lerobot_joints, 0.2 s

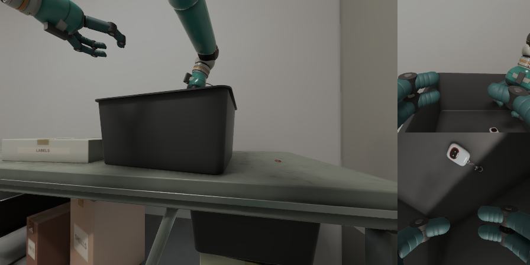R joints 147 12 120 84 76 94 -44, 556 -329 167, 21 26 -94, -96 26 -14, 30, tips 0 -24 129, 12 23 131, -12 23 130. L joints 97 37 -36 92 -112 34 -79, 608 -122 339, 47 -88 1, -88 -47 -1, 53, tips 0 36 134, 12 -35 134, -12 -35 135. Torso joints 429. Camera 171 -59 102, 76 -65 1, -65 -76 0
{"right_j1.pos": 147.0, "right_j2.pos": 12.0, "right_j3.pos": 119.5, "right_j4.pos": 84.4, "right_j5.pos": 75.7, "right_j6.pos": 94.1, "right_j7.pos": -44.4, "right_grip.pos": 24, "right_thumb_x.pos": 0.0, "right_thumb_y.pos": -23.9, "right_thumb_z.pos": 129.2, "right_index_x.pos": 11.5, "right_index_y.pos": 23.1, "right_index_z.pos": 130.6, "right_middle_x.pos": -11.5, "right_middle_y.pos": 23.3, "right_middle_z.pos": 130.4, "left_j1.pos": 96.8, "left_j2.pos": 37.0, "left_j3.pos": -35.6, "left_j4.pos": 91.6, "left_j5.pos": -112.3, "left_j6.pos": 34.4, "left_j7.pos": -78.7, "left_grip.pos": 42, "left_thumb_x.pos": 0.0, "left_thumb_y.pos": 35.6, "left_thumb_z.pos": 133.6, "left_index_x.pos": 11.5, "left_index_y.pos": -34.9, "left_index_z.pos": 134.3, "left_middle_x.pos": -11.5, "left_middle_y.pos": -34.9, "left_middle_z.pos": 134.7, "t1.pos": 428.8}

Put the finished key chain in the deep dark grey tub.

{"right_j1.pos": 149.9, "right_j2.pos": 14.0, "right_j3.pos": 117.1, "right_j4.pos": 80.1, "right_j5.pos": 74.8, "right_j6.pos": 97.1, "right_j7.pos": -41.6, "right_grip.pos": 24, "right_thumb_x.pos": 0.0, "right_thumb_y.pos": -24.0, "right_thumb_z.pos": 129.2, "right_index_x.pos": 11.5, "right_index_y.pos": 23.0, "right_index_z.pos": 130.2, "right_middle_x.pos": -11.5, "right_middle_y.pos": 23.4, "right_middle_z.pos": 130.3, "left_j1.pos": 96.8, "left_j2.pos": 37.0, "left_j3.pos": -35.6, "left_j4.pos": 91.6, "left_j5.pos": -112.3, "left_j6.pos": 34.4, "left_j7.pos": -78.7, "left_grip.pos": 43, "left_thumb_x.pos": 0.0, "left_thumb_y.pos": 36.2, "left_thumb_z.pos": 133.0, "left_index_x.pos": 11.5, "left_index_y.pos": -34.5, "left_index_z.pos": 134.4, "left_middle_x.pos": -11.5, "left_middle_y.pos": -35.4, "left_middle_z.pos": 135.0, "t1.pos": 428.8}
